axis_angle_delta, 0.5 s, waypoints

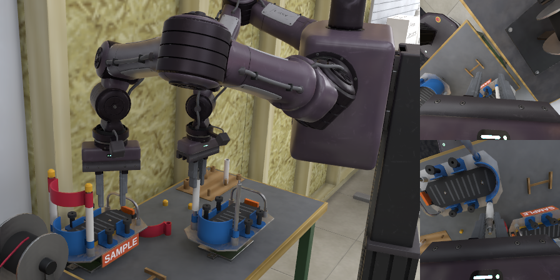R 387 -19 199, 0 0 -100, 43 90 0, 16. L 465 299 277, 0 -1 -100, 87 50 0, 32. Base. Camera 19 1149 760, 26 -90 -34, -95 -30 5

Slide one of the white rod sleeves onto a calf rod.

right position: 0.0 -0.1 -1.7; rotation: 0.22 -0.97 -0.03 0.1; gripper: 0.0
left position: 0.0 0.0 0.0; rotation: -0.25 0.96 0.12 0.1
base: 0.0 0.0 0.0
